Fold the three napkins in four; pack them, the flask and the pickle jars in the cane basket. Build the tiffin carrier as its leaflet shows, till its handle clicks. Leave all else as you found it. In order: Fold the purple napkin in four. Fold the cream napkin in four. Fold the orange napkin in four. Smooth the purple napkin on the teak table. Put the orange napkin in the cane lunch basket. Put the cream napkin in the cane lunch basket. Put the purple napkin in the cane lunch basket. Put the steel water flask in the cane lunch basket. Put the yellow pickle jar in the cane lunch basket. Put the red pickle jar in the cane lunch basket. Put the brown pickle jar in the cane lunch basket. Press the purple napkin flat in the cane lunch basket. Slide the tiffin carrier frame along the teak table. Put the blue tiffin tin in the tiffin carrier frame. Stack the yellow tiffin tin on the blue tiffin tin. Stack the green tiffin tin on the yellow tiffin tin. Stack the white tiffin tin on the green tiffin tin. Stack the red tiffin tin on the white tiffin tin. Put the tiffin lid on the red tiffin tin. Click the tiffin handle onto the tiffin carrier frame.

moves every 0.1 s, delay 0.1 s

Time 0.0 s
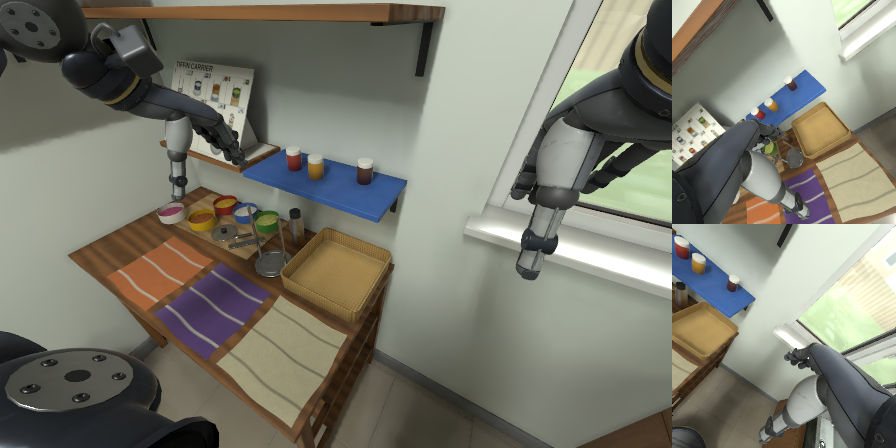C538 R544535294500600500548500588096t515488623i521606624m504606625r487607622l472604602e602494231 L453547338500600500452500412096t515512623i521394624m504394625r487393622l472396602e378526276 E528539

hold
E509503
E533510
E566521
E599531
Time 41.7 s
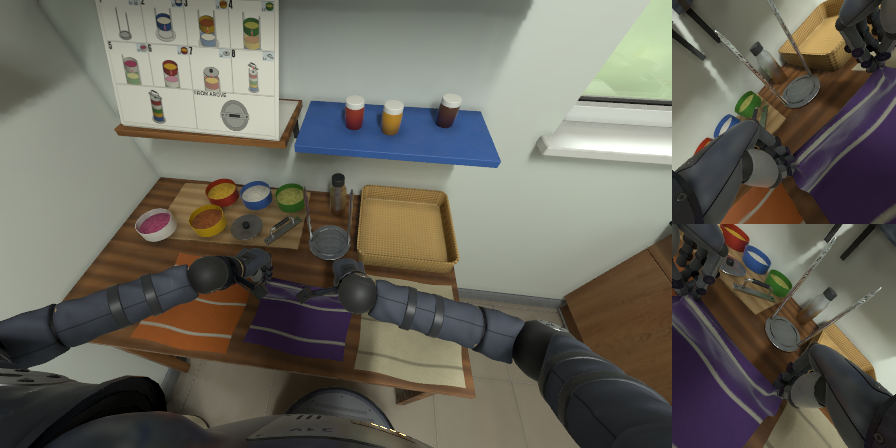C552 R504662321500600500489500599000t511544624i522548625m504553627r488547622l472549610e585613271 L452662328500600500461500408000t515462625i521448626m504449625r487453622l472451609e377591261 E508552

R498498480e502502495 L496497480
R499500488 L497499487
R500500496500500500500
hold
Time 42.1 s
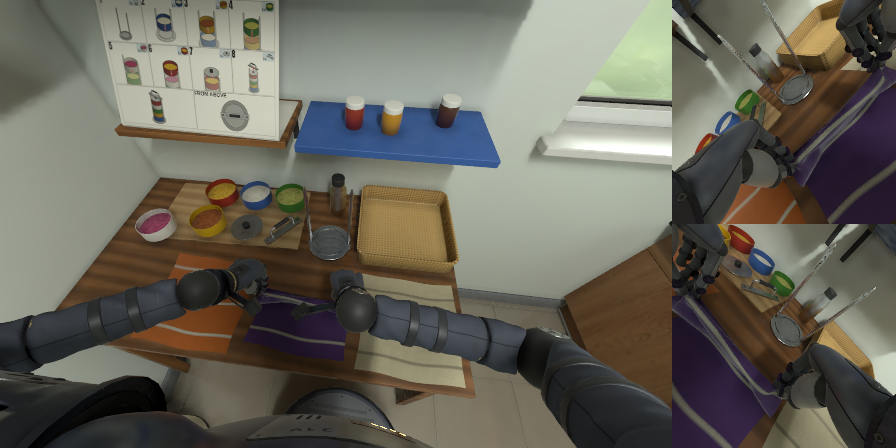C552 R503661314500600500489500599000t511543624i522548625m504553627r488547622l472549610e585614270 L451661321500600500461500408000t515462625i522447626m504449625r487453622l472451609e375588259 E508552

hold
hold
R500500492503500499500 L497501493502501500500
R498501483505500499500 L496502486505501499500
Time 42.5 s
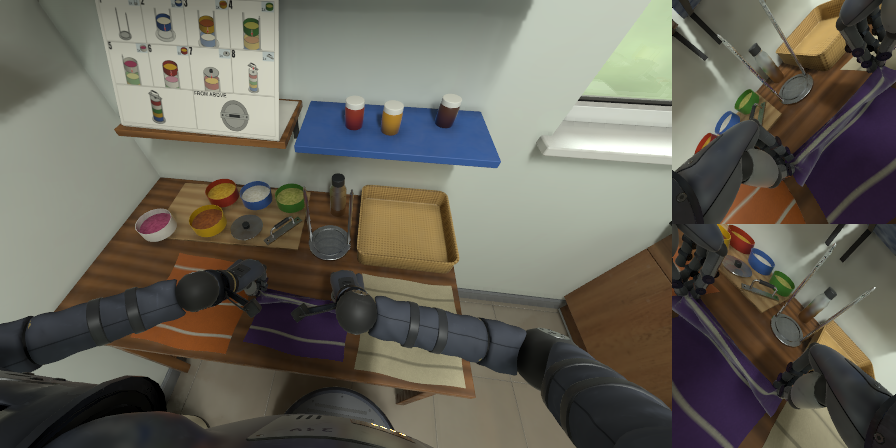C552 R503661314500600500489500599000t511543624i522548625m504553627r488547622l472549610e585614269 L451661321500600500461500408000t515462625i522447626m504449625r487453622l472451609e375588258 E508552

R497503479506500499500 L496503483506500499500
R498505479507500499500 L496504484506500499500
R498506480507500499500 L496506485507500499500e496497486
R498508481506500499500 L496508486507500500500
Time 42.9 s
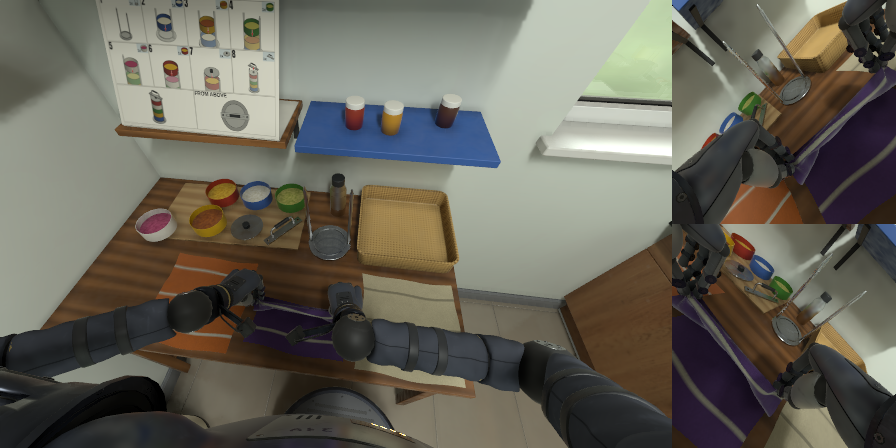C552 R502662306501599510489490599000t511543624i522548625m504553627r488547622l472549610e585618263 L450662314502600509460509409000t515462625i522447626m504449625r487453622l472451609e373586251 E508552

R498509482506500499500e498505491 L495509486506500500500
R498510483506500499500i498491496 L496510487506500499500
R499511484506500498500 L496511488507500499500t502482494
R499513486506500498500 L496513489507500500500
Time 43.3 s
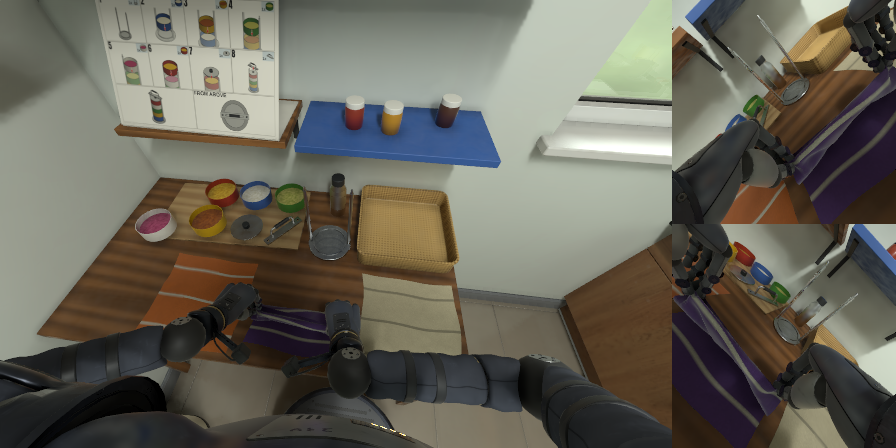C552 R501666298502598519489482598000t511543624i521548625m504553627r488547622l472549610e583620259 L448666308504598519460518410000t515462625i522447626m504449625r487453622l472451609e373587243 E508552

R499514488507499499500 L496513491506500500500
R500514489507499499500 L497514492506500499500
R500515491506500498500 L497515494507500499500
R500516493506500498500 L496516495507499500500
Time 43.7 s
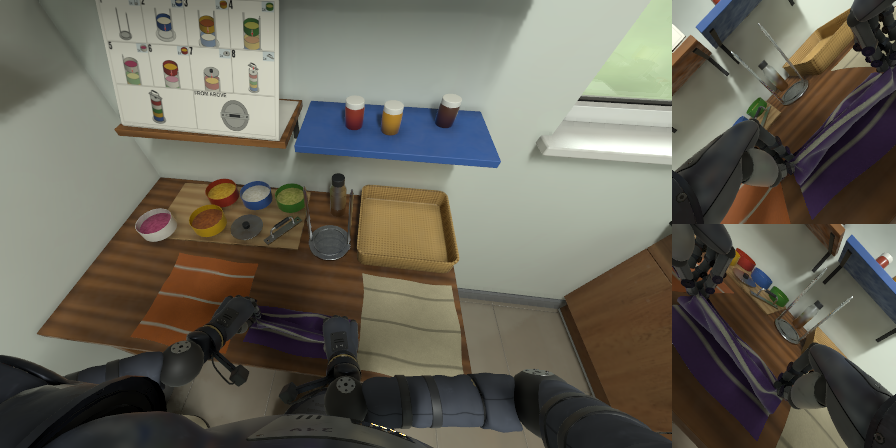C552 R500671293504596528488472595000t511543624i520549625m504553627r488547622l472549610e582623254 L448671304505596528460527412000t515461625i522447626m504449626r487453622l472451609e375591234 E508552

R501517494506500499500 L497516496506499500500
R501516496506500499500e496503497 L498515498506500500500
R502510498504500499500 L498510500
R502504500 L498505500
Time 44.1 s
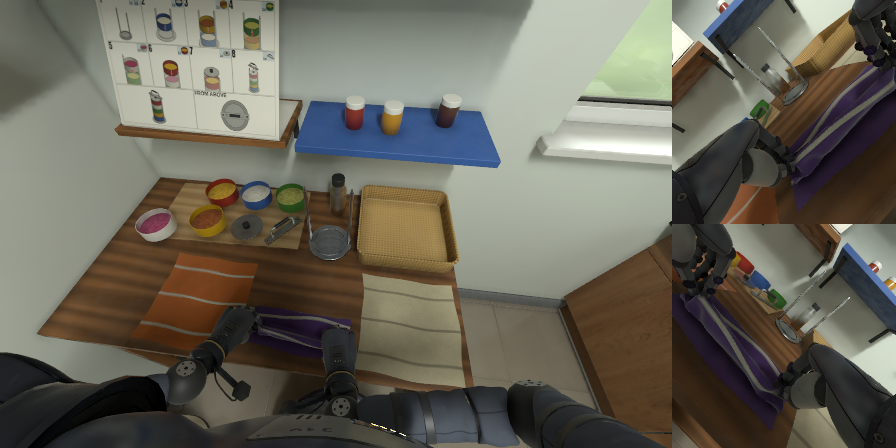C552 R499677292505593537488464593000t511543624i520548625m504553627r488547622l472549610e580624252 L447677303506593536461535415000t515461625i522447626m504449626r487453622l472451609e380596226 E508552

hold
hold
R503496506497500500500 L499495507498499501500
R504490513494500500500 L500489514495499501500
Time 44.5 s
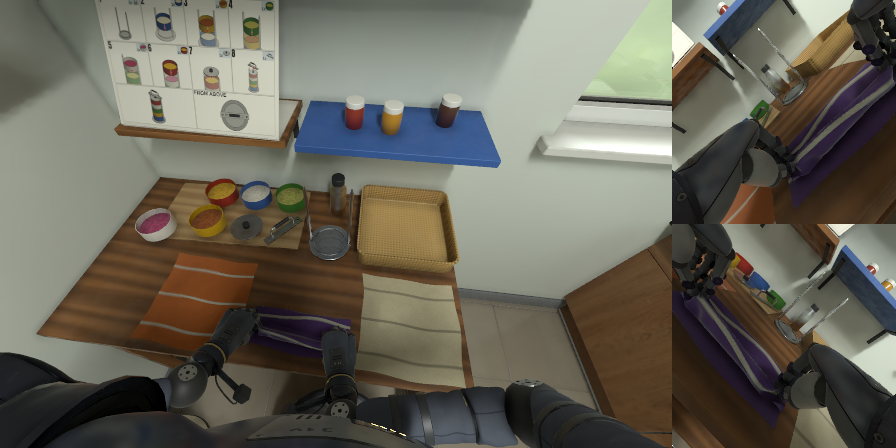C552 R500677292505593537488464593000t511543624i520548625m504553627r488547622l472549610e580624253 L447677303506593536461535415000t515461625i522447626m504449626r487453622l472451609e380596227 E508552

R504487519492500500500 L502486519493500502500
R504486521491500500500 L502484521492500502500
R505484522491500500500 L502483522491499502500
R505483522490500500500e506489519 L503484522490499502500
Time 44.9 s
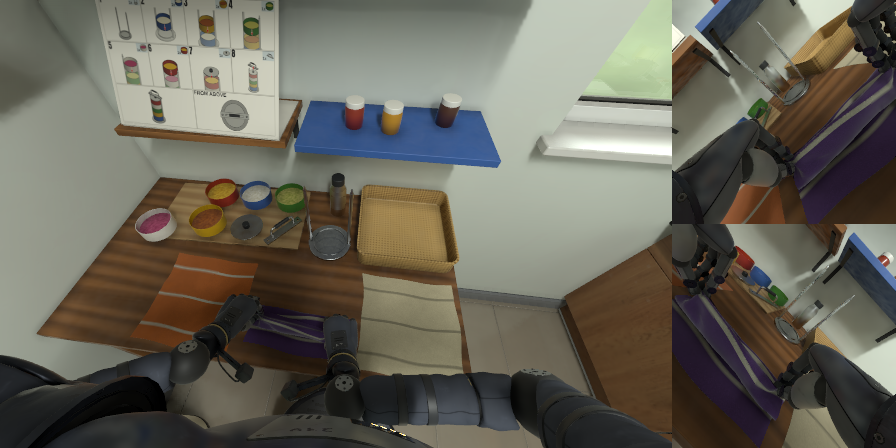C552 R501671299504597525488475596000t511543624i520549625m504553627r488547622l472549610e583621258 L449671310504596526461525412000t515461625i522447626m504449626r487453622l472451609e375592241 E508552

R504486522490500501500e505488519 L503486521490500502500
R504489522490500501500e504489517 L502488520490500502500
R504490520490500501500 L502490519490500502500
R504490519491500501500 L502491518491500502500
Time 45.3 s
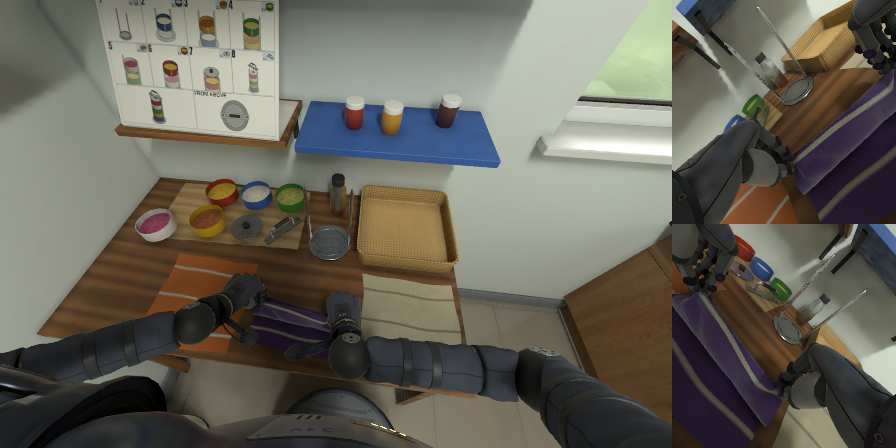C552 R502666307503599511489489599000t511544624i520549625m504553627r488547622l472549610e584617265 L450665318502599512461511409000t515461625i522447626m504449626r487453622l472451609e375589254 E508552

R503492517492500501500 L502492516492500502500
R503494514493499501500 L502493513493500501500
R502496509 L501496508
R501498504499500500500t506515495
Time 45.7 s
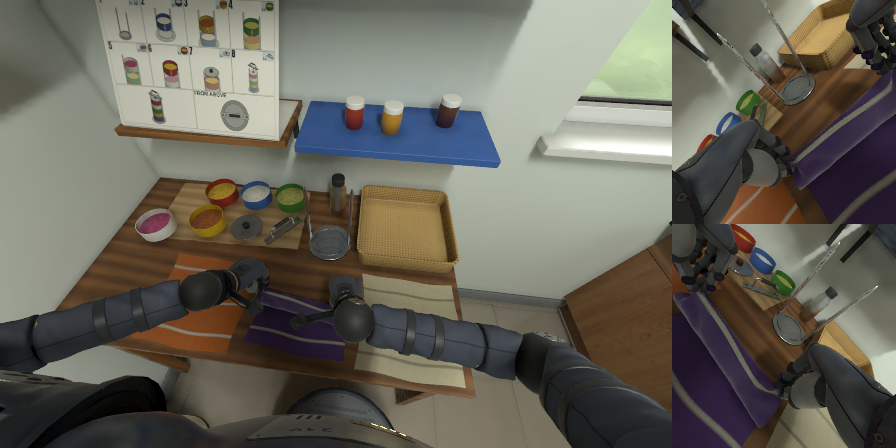C552 R503663313501600500488500599000t511544624i520549625m504553627r488547622l472549610e585614269 L451662324500600501461501408000t515461625i522447626m504449626r487453622l472451609e376589261 E508552

hold
hold
L500500501
hold
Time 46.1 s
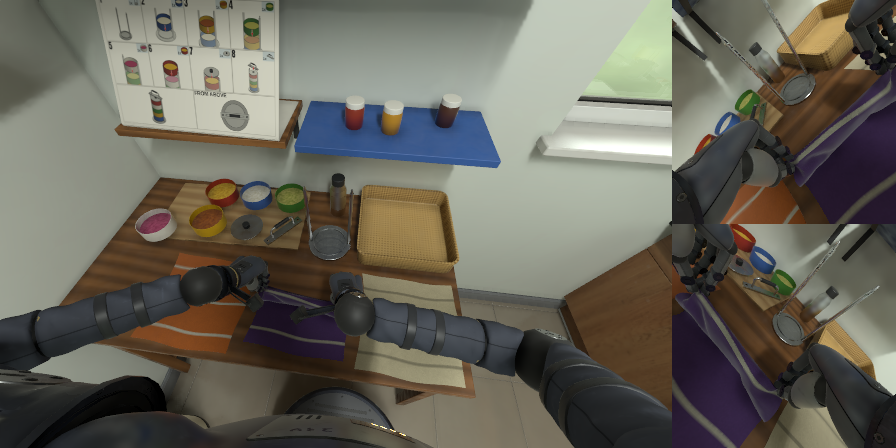C552 R503662314501600500489500599000t511544624i520549625m504553627r488547622l472549610e585614269 L451662324500600501461500408000t515461625i522447626m504449626r487453622l472451609e376589261 E508552

R501501500501500500500 L500501500501500500500
R500504497504500499500 L499504497504500500500
R499507494507500499500 L498508494507500499500
R499509491508500499500 L498510492509500499500
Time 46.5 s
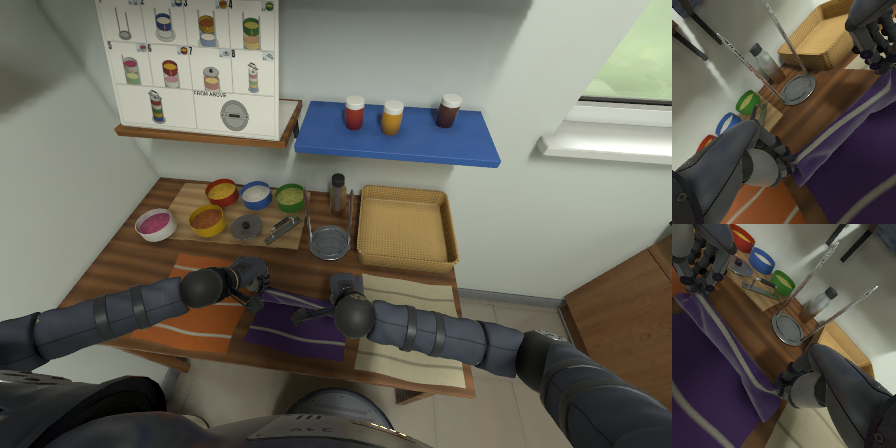C552 R503664313501600504489496599000t511544624i520549625m504553627r488547622l472549610e584615267 L451663323500600504461504408000t515461625i522447626m504449626r487453622l472451609e376590258 E508552

R499511491510500499500 L498511491510500499500
R499512491511500498500e498506491 L498511491511500498500
R499512490511500498500 L498512491511500498500
R499512490511500498500 L498513490511500499500e505511475
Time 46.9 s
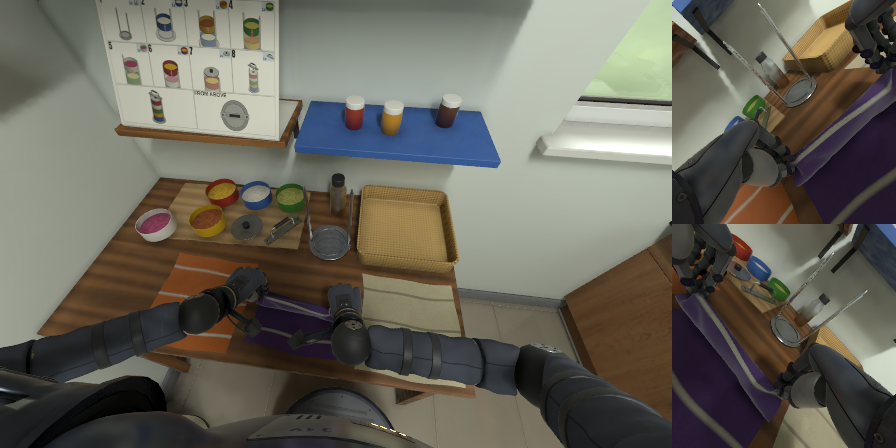C552 R502668310503598519489482598000t511544624i520549625m504553627r488547622l472549610e584618263 L450668320503598519461519410000t515461625i522447626m504449626r487453622l472451609e376593248 E508552

R498513490511500498500 L498513490511500499500e507512472
R498512491511500499500 L498512490511501498500
R499511491510499499500 L499511491510500498500
R499510492509499499500 L499510492509500499500
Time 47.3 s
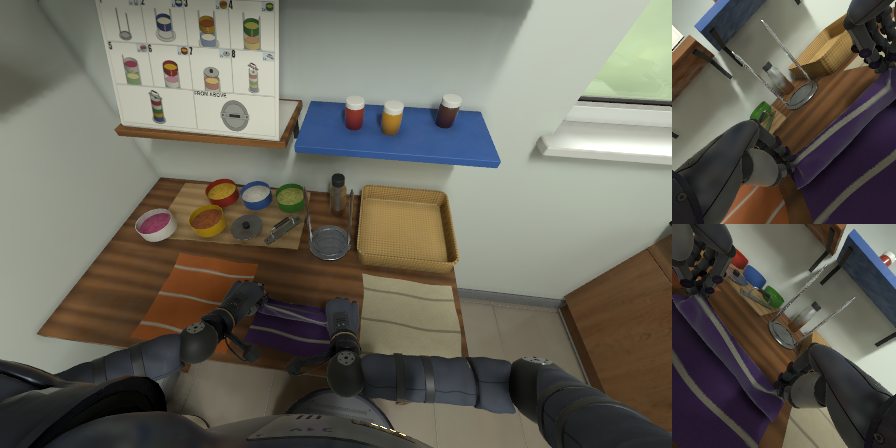C552 R502673306505594534488467594000t511544624i520549625m504553627r488547622l472549610e582621258 L450673316506594535461534415000t515461625i522447626m504449626r487453622l472451609e381599235 E508552

R499507494507500499500 L499508494506500500500
R500503497 L499504497503500500500
L499501500
hold
